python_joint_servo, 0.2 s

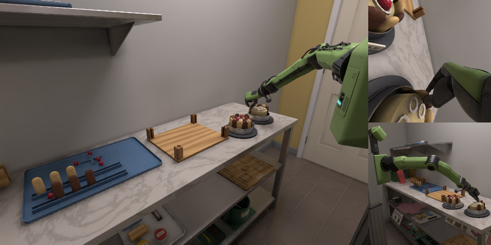R joints -46 95 68 -4 71, 411 -738 915, 6 -58 -81, 100 3 6, 2, tips 15 34 124, 16 56 126, 7 45 63, -10 43 56. Torso joints 708. Base. Camera 290 560 1323, 40 -83 -39, -91 -42 -3
arm.servo_j([-0.798, 1.653, 1.187, -0.077, 1.236])
arm.gripper.move(0.002)
arm.move_thumb(0.015, 0.034, 0.124)
arm.move_index(0.016, 0.056, 0.126)
arm.move_middle(0.007, 0.045, 0.063)
arm.move_ring(-0.010, 0.043, 0.056)
torso.move(0.708)
base.move(0.000, 0.000, 0.000)

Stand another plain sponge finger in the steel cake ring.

arm.gripper.move(0.007)
arm.move_thumb(0.015, 0.031, 0.124)
arm.move_index(0.016, 0.060, 0.126)
